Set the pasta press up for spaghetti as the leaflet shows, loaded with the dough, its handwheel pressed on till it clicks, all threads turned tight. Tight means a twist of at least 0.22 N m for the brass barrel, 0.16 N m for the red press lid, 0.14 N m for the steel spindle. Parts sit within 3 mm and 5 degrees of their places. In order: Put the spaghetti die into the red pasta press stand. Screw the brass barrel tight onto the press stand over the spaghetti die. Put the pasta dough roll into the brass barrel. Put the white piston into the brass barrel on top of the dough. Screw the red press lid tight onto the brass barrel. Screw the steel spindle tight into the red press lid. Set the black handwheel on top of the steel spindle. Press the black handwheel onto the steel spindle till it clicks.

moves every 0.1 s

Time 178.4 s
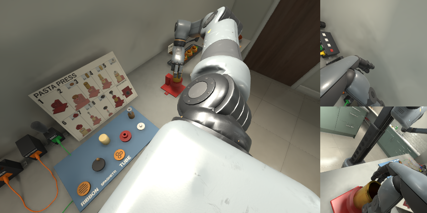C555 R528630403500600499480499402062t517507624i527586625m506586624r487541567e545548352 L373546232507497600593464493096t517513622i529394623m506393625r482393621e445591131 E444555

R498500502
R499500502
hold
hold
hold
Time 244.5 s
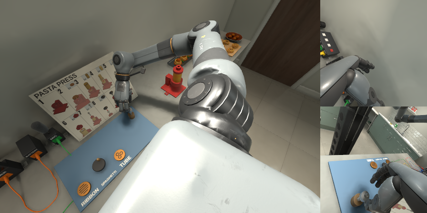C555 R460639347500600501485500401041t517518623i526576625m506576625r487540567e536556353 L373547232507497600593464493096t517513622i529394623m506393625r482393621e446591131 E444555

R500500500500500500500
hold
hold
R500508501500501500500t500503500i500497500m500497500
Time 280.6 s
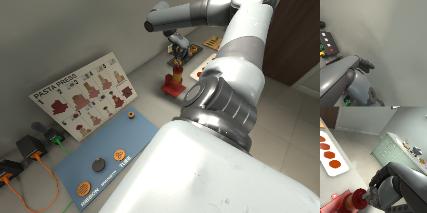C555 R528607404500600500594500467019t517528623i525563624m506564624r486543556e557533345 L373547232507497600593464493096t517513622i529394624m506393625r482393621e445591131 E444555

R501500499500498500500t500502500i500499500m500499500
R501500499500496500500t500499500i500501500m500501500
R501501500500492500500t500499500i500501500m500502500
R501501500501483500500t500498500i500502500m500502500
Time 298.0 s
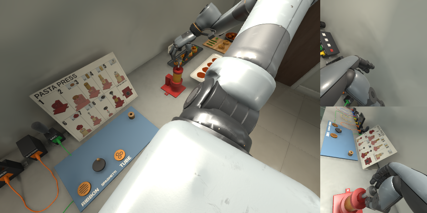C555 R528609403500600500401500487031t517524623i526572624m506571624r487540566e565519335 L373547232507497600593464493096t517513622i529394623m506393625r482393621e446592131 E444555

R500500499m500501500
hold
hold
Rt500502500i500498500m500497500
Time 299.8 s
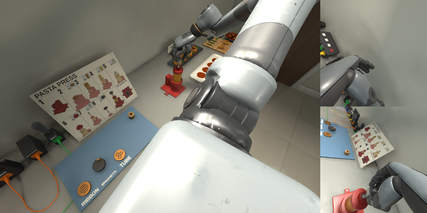C555 R528609403500600500400500497019t515529623i525564624m506564624r487540561e565517333 L373547232507497600593464493096t517513622i529394623m506393625r482393621e446592132 E444555

R500500501500514500500t505519494i499492497m500490496
R500500501500513500500t506522493i499491497m500488495r500501498
R501500501500508500500t507523492r500501498
Ri499491497
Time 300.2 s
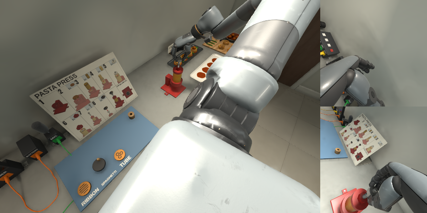C555 R528609403500600500401500516018t513529623i525563624m506564624r487541558e566513331 L373547232507497600593464493096t517513622i529394624m506393625r482393621e446592132 E444555

Rt509523493r500501499
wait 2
Rt507517495i499493498m500490497
Rt502506499i500498499m500497499
Rt500499500i500501500m500501500
Rt500499500i500501500
R500500501t500498500i500501500m500502500
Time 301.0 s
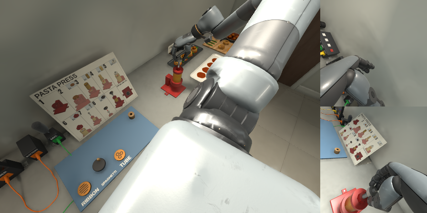C555 R528609403500600500401500517022t513527623i525565624m506566625r487542557e566513331 L373547232507497600593464493096t517513622i529394623m506393625r482393621e446592132 E444555

Rt500498500i500502500m500502500
Rt501494500i501505500m500505500r500499502
Rt502494500i501509500m500506500r500499505
Rt503495500i501506500r500499505
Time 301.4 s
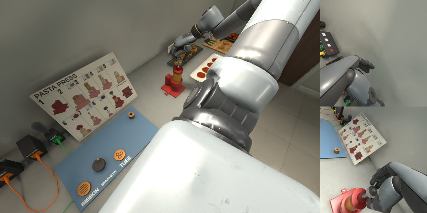C555 R528609403500600500401500517034t514521623i526573624m506572625r487541560e566513331 L373547232507497600593464493096t517513622i529394623m506393625r482393621e446592131 E444555

Rr500499506
Rm500501500r500499505
hold
hold
hold
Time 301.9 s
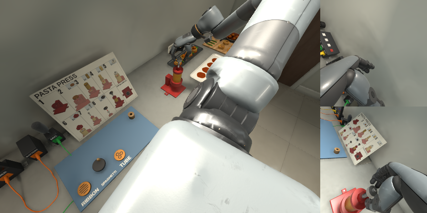C555 R528609403500600500401500517037t516520623i526574624m506573625r487540566e566513331 L373547232507497600593464493096t517513622i529394623m506393625r482393621e446592132 E444555

R500488500t501494501i501506501m500506500
R499477499501500500500t501488501i501511501m500512500
R493474497504498501500t500484500i501515500m500516500
R484477495507496502500t500487500i501512500m500513500
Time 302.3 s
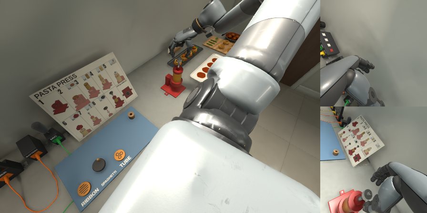C555 R526601403499600502401499516059t517509624i527585625m506585625r487540566e566509327 L373547232507497600593464493096t517513622i529394624m506393625r482393621e446592131 E444555

R473486493511494502500
R466496491514492503500i500503500r500500501
R463502490515490503500
R463503490516490502500
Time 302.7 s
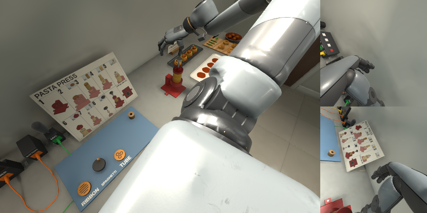C555 R515598400495598519400494505074t517501624i528592625m506592625r487540567e568507323 L373547232507497600593464493096t517513622i529394623m506393625r482393621e446592132 E444555

R462504489516491502500
R461505487515491501500
R459505486515490500500
R458506485515490500500
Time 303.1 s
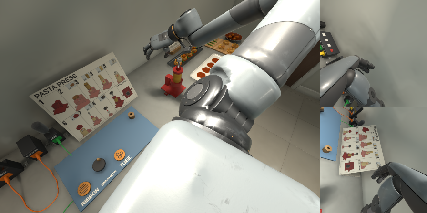C555 R495600395488590542401493487074t517501624i528592625m506592625r487540567e571511323 L373547232507497600593464493096t517513622i529394623m506393625r482393621e446592132 E444555

R456508482515489499500
R455509480515489497500
R454509477514490496500
R454510474512490495500
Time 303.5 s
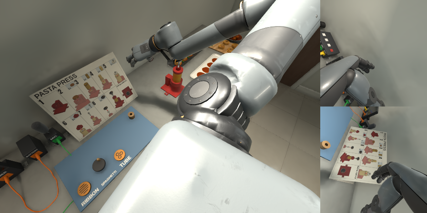C555 R475603387483579559405502470074t517501624i528592625m506592625r487540567e571519329 L373547232507497600593464493096t517513622i529394623m506393625r482393621e446592131 E444555

R456511472510489495500
R458512470509490494500
R460513468507490493500
R463515465504490492500
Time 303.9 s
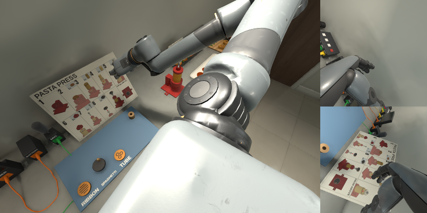C555 R456609374480572566411516457074t517501624i528592625m506592625r487540567e563526340 L373547232507497600593464493096t517513622i529394624m506393625r482393621e446592131 E444555

R466515462503490491500
R469515460502490491500
R472516457499490490500
R476516457497490490500
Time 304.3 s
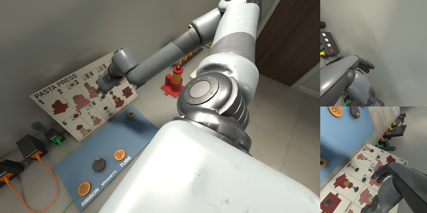C555 R444615359481573565420527446074t517501624i528592625m506592625r487540567e550536349 L373547232507497600593464493096t517513622i529394623m506393625r482393621e446592131 E444555

R479517456496489490500
R482518455495489490500
R485518454493489489500
R487517454491489489500e463510506
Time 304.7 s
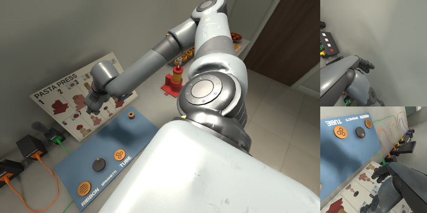C555 R434624336483581555438535430074t517501624i528592625m506592625r487540567e534543354 L373547232507497600593464493096t517513622i529394623m506393625r482393621e446592131 E444555

R490517455490489490500e464507503
R492517455490489490500
R494517457489489491500
R496517458489488492500
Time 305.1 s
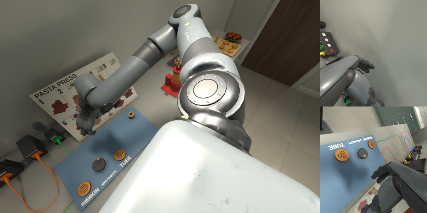C555 R431632316488591540457531416074t517501624i528592625m506592625r487540567e519547355 L373547232507497600593464493096t517513622i529394623m506393625r482393621e446591132 E444555

R497517459488488492500
R498518460488489492500
R499518460488489493500
R500518461487488494500
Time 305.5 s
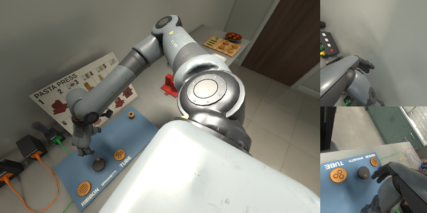C555 R430640297494597521476519405074t517501624i528592625m506592625r487540567e506554353 L373547232507497600593464493096t517513622i529394623m506393625r482393621e446591131 E444555

R501518464487489495500
R501518468489490496500
R501517475491491497500
R500514482492494498500e488514492
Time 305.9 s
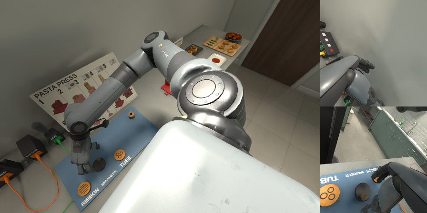C555 R431647284498600506491505401074t517501624i528592625m506592625r487540567e498563349 L373547232507497600593464493096t517513622i529394623m506393625r482393621e446592131 E444555

R500508491496497499500
R500502498499499500500
hold
hold
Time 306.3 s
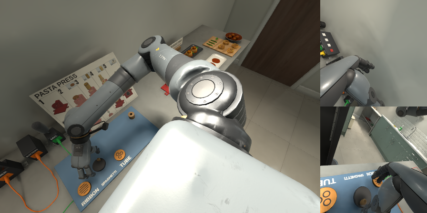C555 R431650280500600500495500400074t517501624i528592625m506592625r487540567e497565348 L373547232507497600593464493096t517513622i529394623m506393625r482393621e446592132 E444555

hold
R500511500t500501500i500499500m500498500
R500521500500500499500t500503500i500497500m500495500
R501525500i500497500
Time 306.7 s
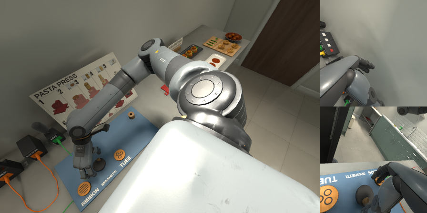C555 R431655280500600500495500400071t517502624i528591625m506590625r487540567e496568347 L373547232507497600593464493096t517513622i529394623m506393625r482393621e446592132 E444555

R500523500t500503500i500496500m500495500
R500517500t500503500i500497500m500495500
R500509500t500503500i500496500m500495500
R501504500t500503500i500496500m500495500
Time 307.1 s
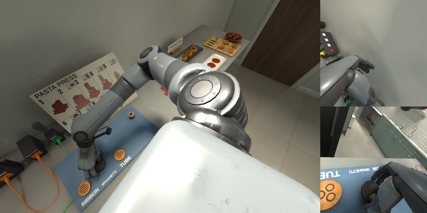C555 R431662280501600500495500400062t517506624i527586625m506584625r487540567e495572345 L373547232507497600593464493096t517513622i529394623m506393625r482393621e446592132 E444555

Rt500503500i500496500m500495500
R500500500t500503500i500496500m500494500
Rt500503500i500496500m500494500
Rt500499500i500495500m500499500
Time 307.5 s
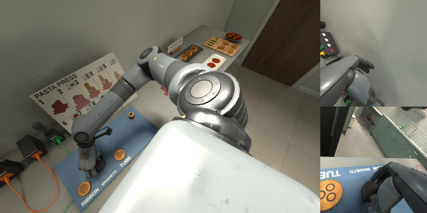C555 R431663280501600500495500400054t517508624i527581625m506578625r487540567e495572345 L373547232507497600593464493096t517513622i529394623m506393625r482393621e446592132 E444555

Ri500495500
Ri500495500
Ri500499500m500499500
Rt500506500i500498500m500496499r500500499
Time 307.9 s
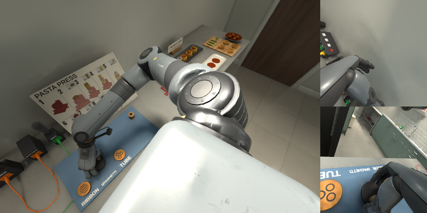C555 R431663280501600500495500400054t517507624i526577625m506578625r487540567e495572345 L373547232507497600593464493096t517513622i529394624m506393625r482393621e446592132 E444555

Rt500512499i500496499m500494498r500500497
Rt501515499i500494499m500493498
Rt501513499r500500497
Rt501514499i499492499m500492498r500500497
Rr500500497
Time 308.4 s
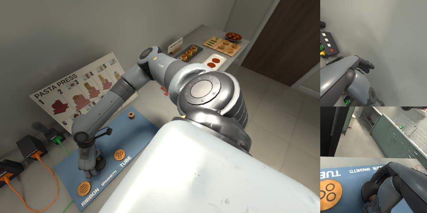C555 R431663280501600500495500400051t517509624i526577625m506576624r487540563e495572345 L373547232507497600593464493096t517513622i529394623m506393625r482393621e446592132 E444555

Rr500500497
R500499500
R500493500r500500497
R501487502
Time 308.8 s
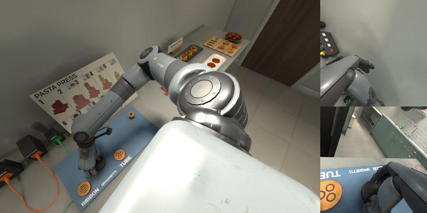C555 R431662280501600500495500400051t517509624i526577625m506576624r487540560e495572345 L373547232507497600593464493096t517513622i529394623m506393625r482393621e446592132 E444555

R507483509500503500500
R513481518500506500500r500501499e520481514
R519479527500508500500e531476517
R523478534500510500500e539476516
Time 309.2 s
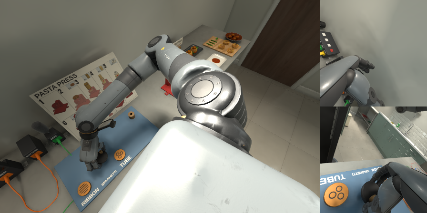C555 R436653288500600500487500401051t517509624i526577625m506576624r487541558e504564351 L373547232507497600593464493096t517513622i529394623m506393625r482393621e446592132 E444555

R527478538500511500500m500492499r500501499e544475513
R528477539500510500500e547472510
R527477539500510500500
R527478539500510499500
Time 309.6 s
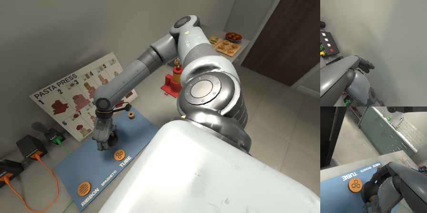C555 R446644302499600500473500404050t517509624i526576625m506576625r487542557e524552355 L373547232507497600593464493096t517513622i529394624m506393625r482393621e446592131 E444555

R528478540500510499500
R528478540499509499500
R528478539499509500500
R528478539500508500500
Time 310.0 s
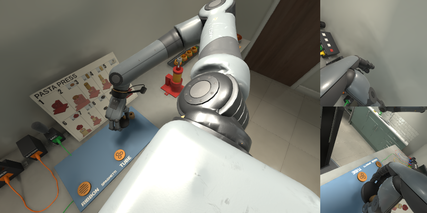C555 R460633322500600500457499410050t517509624i526576625m506576625r487542557e543540352 L373547232507497600593464493096t517513622i529394623m506393625r482393621e446592131 E444555

R528478539500508499500
R528478539500508499500
R529478539500508499500
R529478539500508499500
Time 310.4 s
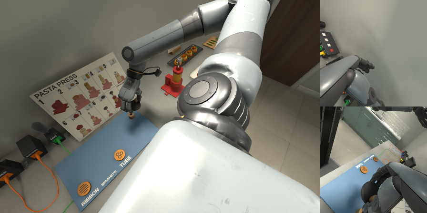C555 R473623339500600500447500415050t517509624i526576625m506576625r487542557e556530345 L373547232507497600593464493096t517513622i529394623m506393625r482393621e446592132 E444555

R529478539500507500500
R530478539500506500500
R530479538500506499500
R529479538500507499500
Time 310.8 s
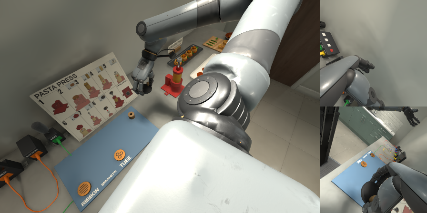C555 R486613356500600500438500421050t517509624i526576625m506576625r487542557e563523338 L373547232507497600593464493096t517513622i529394623m506393625r482393621e446592132 E444555

R529479538500506499500
R530479538500505500500
R530479538500505500500
R531479539500505499500
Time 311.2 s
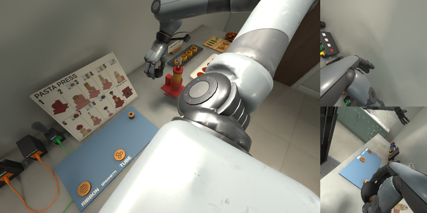C555 R499604373500600500431500427050t517509624i526576625m506576625r487542557e566520335 L373547232507497600593464493096t517513622i529394623m506393625r482393621e446592132 E444555

R531480539500505499500
R531481538500505500500
R532482538500504500500
R532484538500503499500
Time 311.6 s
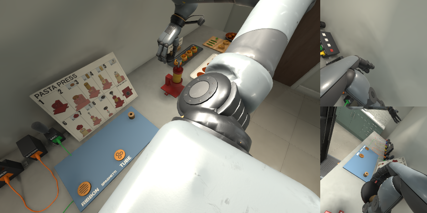C555 R513595390500600500426499432050t517509624i526576625m506576625r487542557e565521336 L373547232507497600593464493096t517513622i529394623m506393625r482393621e446592132 E444555

R530489536500503499500
R526494533501503499500
R520504525501502499500
R513511515
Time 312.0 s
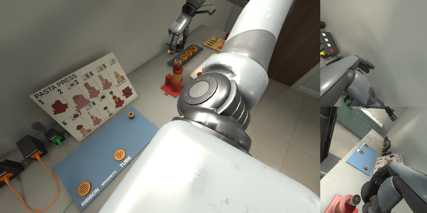C555 R524593404500600500424500435050t517509624i526576625m506576625r487542557e560526341 L373547232507497600593464493096t517513622i529394623m506393625r482393621e446592131 E444555

R506509507500501500500
hold
hold
hold
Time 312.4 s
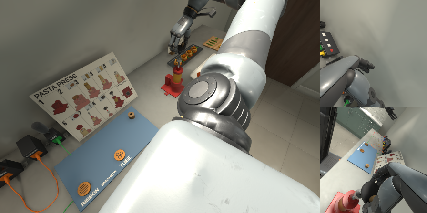C555 R526595406500600499423500436050t517509624i526576625m506576625r487542557e559527343 L373547232507497600593464493096t517513622i529394623m506393625r482393621e446592131 E444555

hold
hold
R500500499
R501501497t502515499r500501500
R502502495
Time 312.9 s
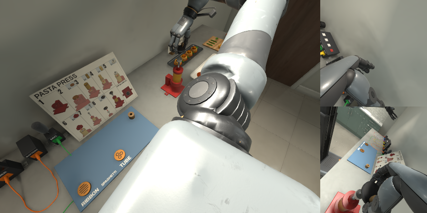C555 R526596405500600500423500436050t517509624i526576625m506576625r487542557e560527342 L373547232507497600593464493096t517513622i529394623m506393625r482393621e446592131 E444555

R503502495
R503503495
R502504496
R501505497
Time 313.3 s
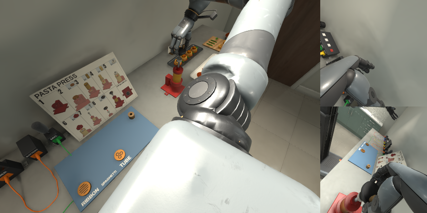C555 R527597404500600500423500436050t517509624i526576625m506576625r486543557e561526341 L373547232507497600593464493096t517513622i529394623m506393625r482393621e446592132 E444555

R501504498
R500504498501500500500
R500504499
R500504499
